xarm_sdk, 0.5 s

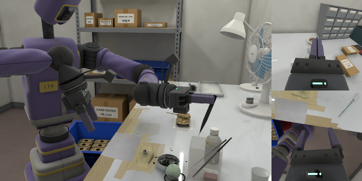R 426 12 147, 19 33 -93, 87 -50 0, 60. L 604 248 218, 86 50 7, 50 -87 -1, 1. Camera 971 -195 397, -81 51 -28, 53 85 0
right.set_servo_cartesian([425.8, 12.0, 147.4, 179.8, -22.3, 60.3])
right.set_gripper_position(751)
left.set_servo_cartesian([603.8, 248.4, 217.6, -5.2, -86.2, -144.7])
left.set_gripper_position(18)

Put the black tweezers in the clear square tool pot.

right.set_servo_cartesian([425.8, 12.1, 147.4, 179.8, -22.3, 60.4])
left.set_servo_cartesian([607.2, 246.6, 172.8, -5.2, -86.2, -144.7])
left.set_gripper_position(40)
